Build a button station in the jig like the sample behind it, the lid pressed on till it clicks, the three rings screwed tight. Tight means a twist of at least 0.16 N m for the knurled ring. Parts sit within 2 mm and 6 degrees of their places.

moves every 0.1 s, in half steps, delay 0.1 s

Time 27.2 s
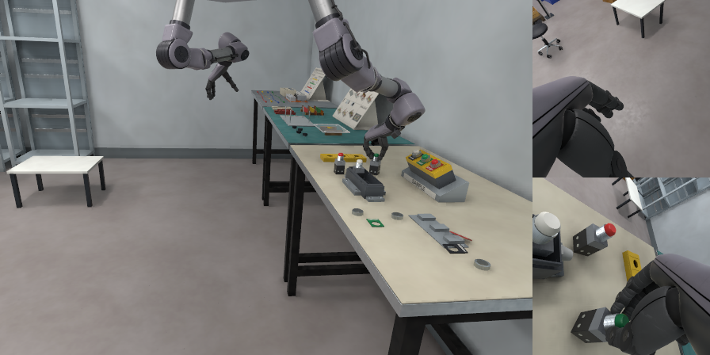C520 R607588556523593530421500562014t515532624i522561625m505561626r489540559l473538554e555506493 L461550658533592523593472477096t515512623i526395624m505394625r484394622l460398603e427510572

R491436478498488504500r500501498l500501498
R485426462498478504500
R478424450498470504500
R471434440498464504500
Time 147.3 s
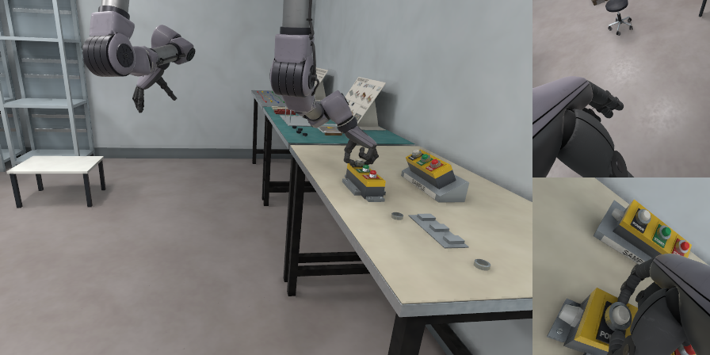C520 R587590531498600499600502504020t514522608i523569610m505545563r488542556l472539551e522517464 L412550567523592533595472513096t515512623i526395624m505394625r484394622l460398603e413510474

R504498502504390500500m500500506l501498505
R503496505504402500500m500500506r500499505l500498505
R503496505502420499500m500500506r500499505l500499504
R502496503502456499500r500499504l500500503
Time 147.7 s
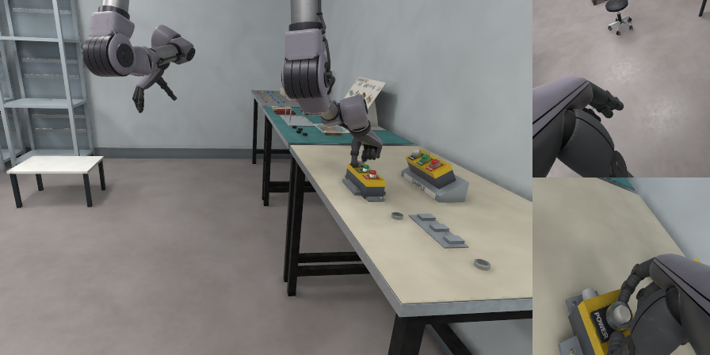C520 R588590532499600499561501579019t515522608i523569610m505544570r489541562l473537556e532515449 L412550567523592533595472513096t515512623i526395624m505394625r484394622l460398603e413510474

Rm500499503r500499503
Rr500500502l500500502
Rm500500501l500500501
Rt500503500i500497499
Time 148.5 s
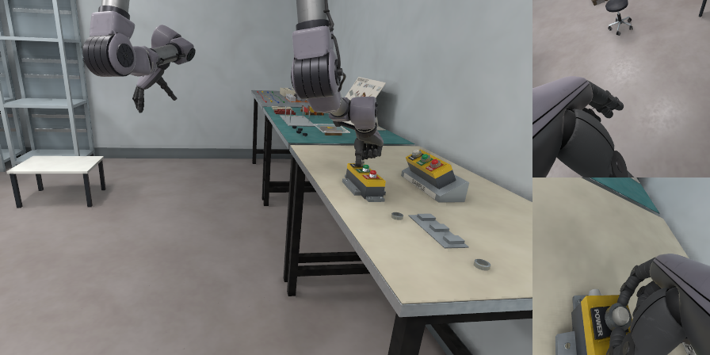C520 R588590532499600501556500583013t515527609i523567610m505544574r489540566l473537559e532515448 L412550567523592533595472513096t515512623i526395624m505394625r484394622l460398603e413510474

R499502498500544500500t501503497i499494497m500500497r500500497l500500498
R500502500500560500500t502505497i499491496
R497500499500576500500m500500497r500500497l500500497
R496500498500586500500t501508498i499492497m500500497r500500497
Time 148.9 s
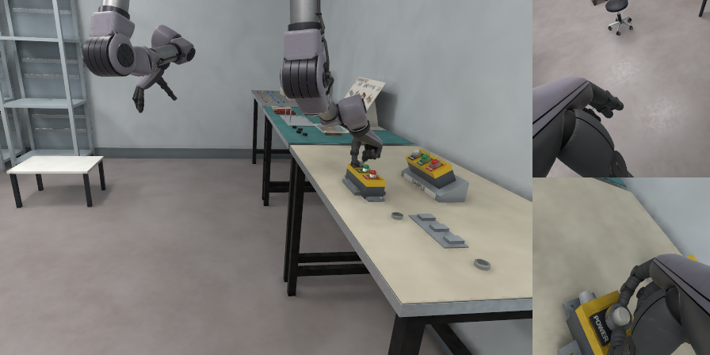C520 R588590532499600501581500559013t515526608i523565609m505544571r489540563l473537558e527516451 L412550567523592533595472513096t515512623i526395624m505394625r484394622l460398603e413510474

R497500499499588498500m500500497l500500498
R497500499497588499500m500500497r500500497l500500498
R496500500497590499500t502508497m500500497r500501497l500500498
R496500500499590498500
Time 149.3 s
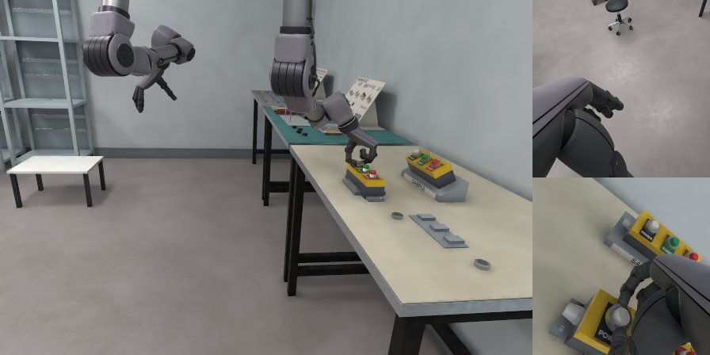C520 R587590532500600501599500490013t514526608i523565609m505544567r489541559l473537555e522517467 L412550567523592533595472513096t515512623i526395624m505394625r484394622l460398603e413510474

R496500500500588500500m500500497r500501497l500501498
R496500500498588501500
R497500502497588502500
R497500502497586502500t503508498m500501498r500501499l500501498
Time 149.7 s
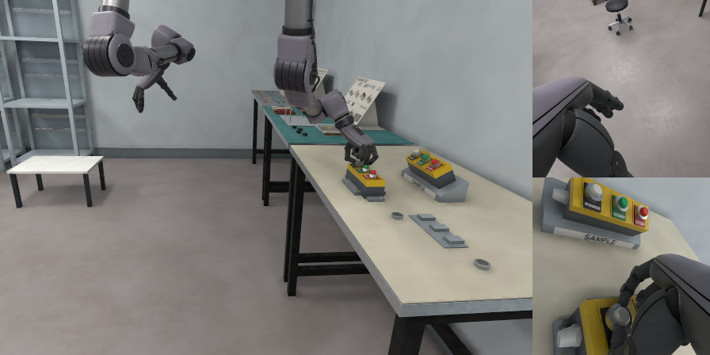C520 R586590532501600501578500438013t514526608i523565609m505544565r488542557l473538553e524515479 L412550567523592533595472513096t515512623i526395624m505394625r484394622l460398603e413510474

R497500502498588501500
R497500502498574501500
R498500501499542503500
hold
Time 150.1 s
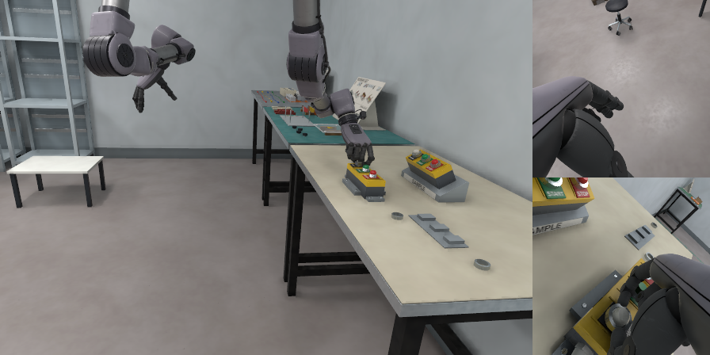C520 R586590532502600500533500405013t515526608i523565609m505545563r488542556l472539551e533510495 L412550567523592533595472513096t515512623i526395624m505394625r484394622l460398603e413510474

hold
hold
R500500500498492501500t501505498i499495498l500501500
R500500500500478500500t500501500i500499500l500501500
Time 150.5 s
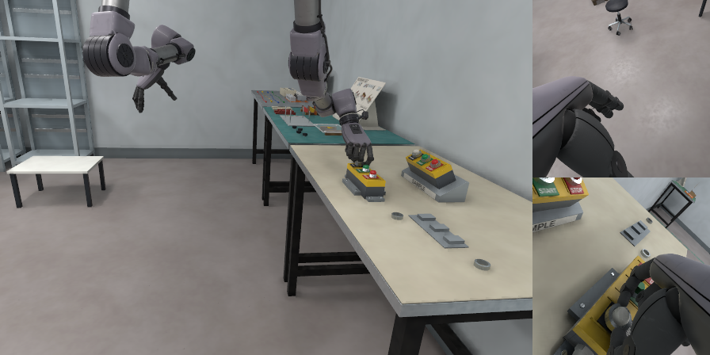C520 R586590532501600500533500406014t515526608i523565609m505545563r488542556l472539551e534509496 L412550567523592533595472513096t515512623i526395624m505394625r484394622l460398603e413510474

R502502499500440500500t500499500i500501500l500499500
R502502496500402500500l500499500
R502502496500384500500t500499500i500501500
R505500497502380499500t500499500i500501500
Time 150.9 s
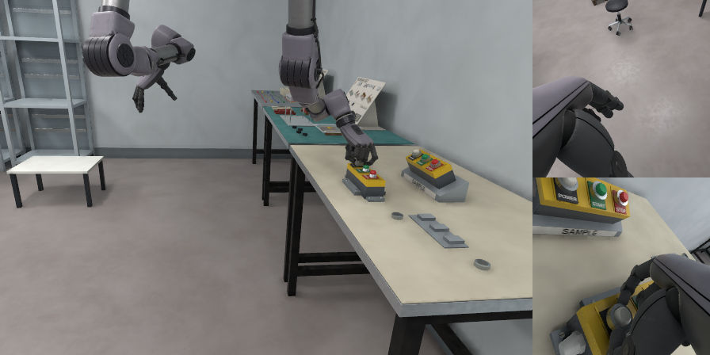C520 R586590532500600500581500442016t515525608i523567610m505545563r488542556l473539551e525515481 L412550567523592533595472513096t515512623i526395624m505394625r484394622l460398603e413510474

R506500498502378499500t499497500i500502500
R506500498502378499500t500497500
R504500500502378499500
R504498502503382501500t501500500i500501500m500499505r500499504l500499503
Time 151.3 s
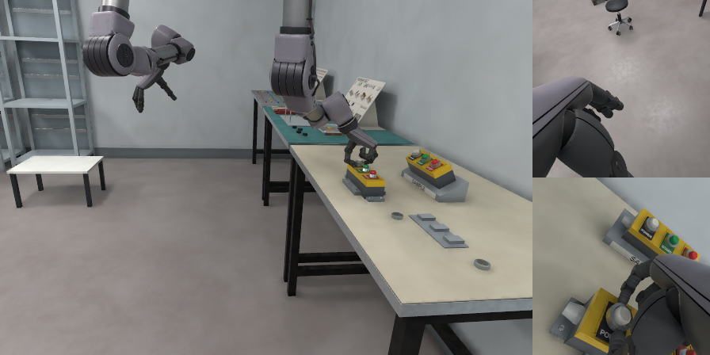C520 R587591532499600499596501526020t515522608i523569610m505545563r488542556l473539551e523517459 L412550567523592533595472513096t515512623i526395624m505394625r484394622l460398603e413510474

R504498502503392501500t500501500m500498507r500498506l500499505
R505498504504402500500t500501500m500498507r500497507l500500506
R503496505504420500500m500500506r500499505l500500505
R502496503503458501500m500501504r500500504
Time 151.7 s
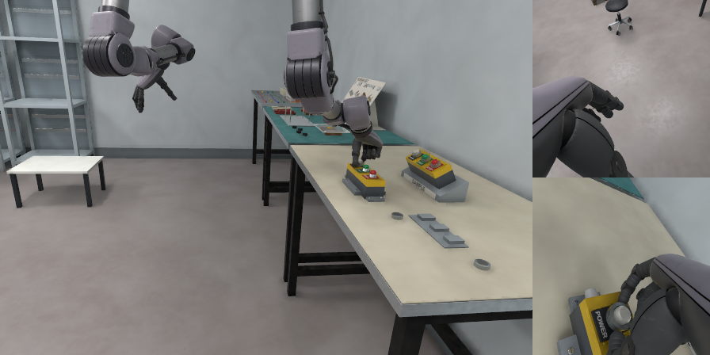C520 R588590532500600500560500580018t515522608i523569610m505543570r489540562l473538557e530515450 L412550567523592533595472513096t515512623i526395624m505394625r484394622l460398603e413510474

Rm500501503l500499502
R498500501501498502500
R500500500m500500501r500500501
hold
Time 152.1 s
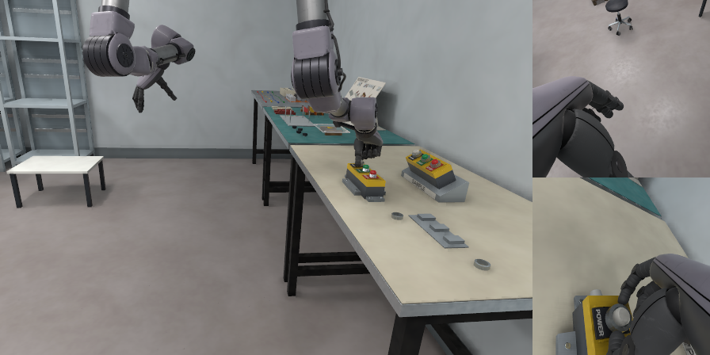C520 R588590532500600501550500586019t515523609i523569610m505544574r489540565l473537559e533515448 L412550567523592533595472513096t515512623i526395624m505394625r484394622l460398603e413510474

hold
R500500500500502500500t500501500i500499500
R499500498498506501500t500505500i499495500
R497500499498514501500t500508500
R497500499500524500500t500510500i499495500
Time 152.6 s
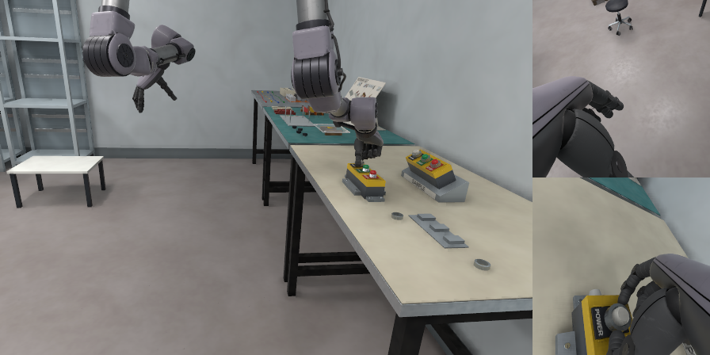C520 R588590532499600500553500585015t515525609i523567610m505544574r489540566l473537559e532515449 L412550567523592533595472513096t515512623i526395624m505394625r484394622l460398603e413510474

R497502499500540500500t501499499i500498498
R499502498499556498500t501501498i499494497m500500498r500500498l500500499
R497502499499572498500t502504497i499491496m500500497r500500497l500500497
R496500498500584500500t502507498m500500497
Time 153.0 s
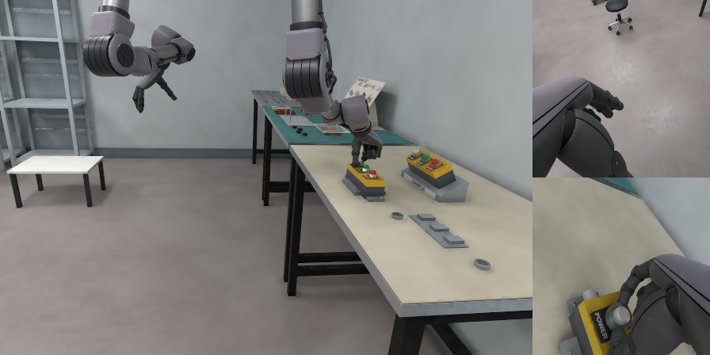C520 R588590532499600500578501562014t515526608i523565609m505544573r489540565l473537559e526516453 L412550567523592533595472513096t515512623i526395624m505394625r484394622l460398603e413510474

R496500498500586500500t502509498i499492497m500500497r500500497
R496500498499588498500m500500497r500500497l500500498
R496502500499588498500m500500497l500500498
R496502500497588499500i499491496m500500497r500500497l500500498
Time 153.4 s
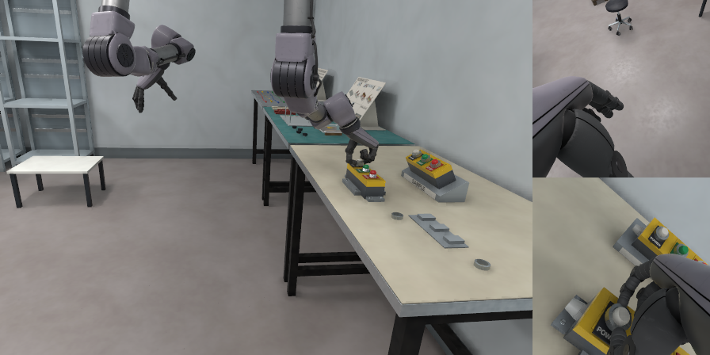C520 R587590531500600501600500504013t515526608i523565610m505544569r489540561l473537556e522517465 L412550567523592533595472513096t515512623i526395624m505394625r484394622l460398603e413510474

R496500500498590501500t502508497m500500497l500501498
R496500500498588501500
R496502500498590501500m500500497r500501498l500501498
R497500502498586501500
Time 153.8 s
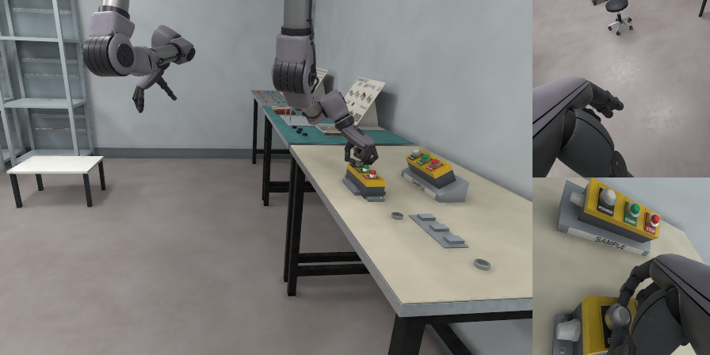C520 R586590531500600501586501448013t515527608i523565610m505544566r489540559l473538553e524515478 L412550567523592533595472513096t515512623i526395624m505394625r484394622l460398603e413510474

R497500502498588501500
R497500502498582501500m500501498r500501498l500501499
R497500502497552502500
hold
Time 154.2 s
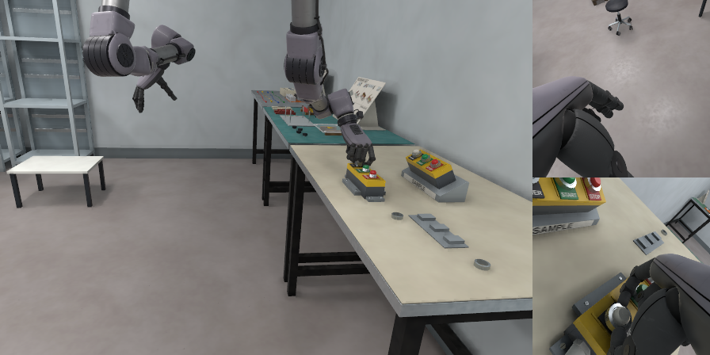C520 R586590532501600501534501406013t515526608i523565610m505544563r488542556l473539552e534510495 L412550567523592533595472513096t515512623i526395624m505394625r484394622l460398603e413510474

hold
hold
R500500500500492500500t501506498i499493497r500501500l500501499
R502500499500478500500t501502499i500498499l500501500
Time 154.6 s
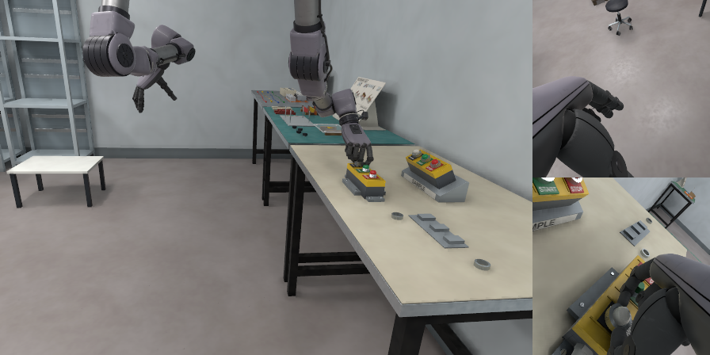C520 R586590532500600500531500405013t515526608i523565610m505545562r488542556l472539552e534509496 L412550567523592533595472513096t515512623i526395624m505394625r484394622l460398603e413510474

R501502497501440502500t500499500i500501500r500499500l500499500
R502502496501402502500r500499500l500499501
R502502496502384499500t500499500i500501500
R503500498502378499500t500499500
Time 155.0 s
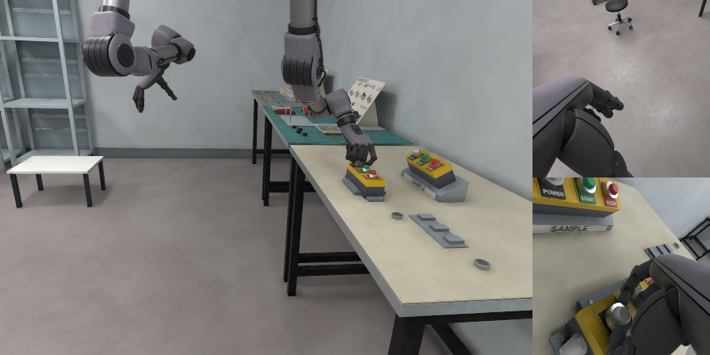C520 R586590532499600500575501434015t515525608i523567610m505545562r488542556l472539552e525515481 L412550567523592533595472513096t515512623i526395624m505394625r484394622l460398603e413510474

R504500500502380499500t499497500i500502500
R506500498502378499500i500502500
R506500501502380499500t500498500i500502500
R506498501502382499500t501500500m500500501r500500501
